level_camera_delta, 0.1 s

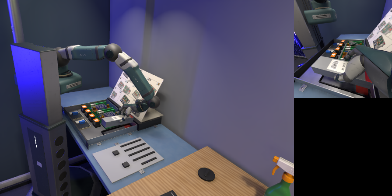R -116 607 1051, -62 68 -39, -55 -2 84, 32, tips 13 14 124, 14 77 125, 6 45 63. Base. Camera 1548, 4 40 92, 100 -9 0

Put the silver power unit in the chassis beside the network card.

R502503499500500499485t503517497i502483497m500499500 B500500500
